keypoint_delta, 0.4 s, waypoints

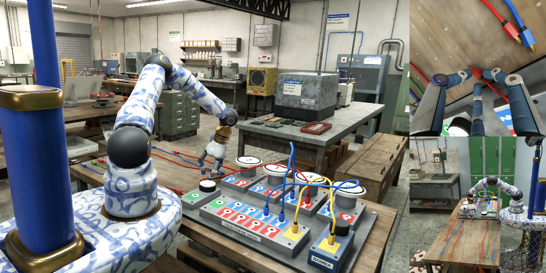R 29 464 1121, -27 96 9, 91 29 -29, 25, tips 0 -21 147, 18 10 146, -18 10 146. Base. Camera 1363, 1 26 96, 100 -3 0

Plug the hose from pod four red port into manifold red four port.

R497518497497498503505501498t500500499i500500500m500500500
